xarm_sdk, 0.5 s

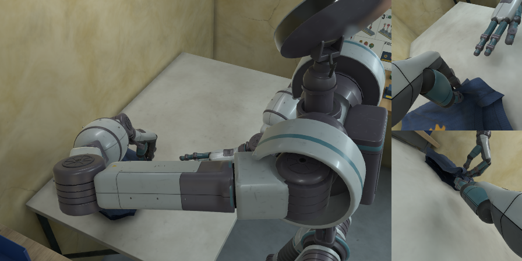R 396 -208 806, 39 4 -92, 86 35 38, 35, tips 72 128 92, 37 177 119, 7 190 125. L 616 -95 901, 2 5 -100, 10 99 5, 3, tips 21 -43 154, 30 -66 155, 6 -66 155. Base. Camera -29 789 1989, 33 -68 -66, -90 -43 -1
right.set_servo_cartesian([395.6, -208.2, 805.5, 157.4, 5.8, 109.9])
right.set_gripper_position(253)
right.move_thumb(72.3, 127.9, 91.6)
right.move_index(37.4, 177.4, 119.5)
right.move_middle(6.5, 189.9, 125.5)
left.set_servo_cartesian([616.3, -94.9, 901.1, 177.0, 0.6, 174.1])
left.set_gripper_position(21)
left.move_thumb(21.1, -42.9, 153.8)
left.move_index(29.5, -66.2, 155.2)
left.move_middle(6.1, -66.2, 154.6)
base.move(0.0, 0.0, 0.0)

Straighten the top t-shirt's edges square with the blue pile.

right.set_servo_cartesian([395.6, -208.1, 805.5, 157.4, 5.8, 109.9])
right.set_gripper_position(251)
right.move_thumb(72.3, 127.8, 91.7)
right.move_index(37.3, 177.3, 119.6)
right.move_middle(5.8, 189.6, 126.1)
left.set_servo_cartesian([617.3, -81.9, 897.8, 177.0, 0.6, 174.1])
left.set_gripper_position(0)
left.move_thumb(23.2, -63.8, 147.0)
left.move_index(29.0, -53.9, 150.6)
left.move_middle(6.2, -60.5, 152.3)
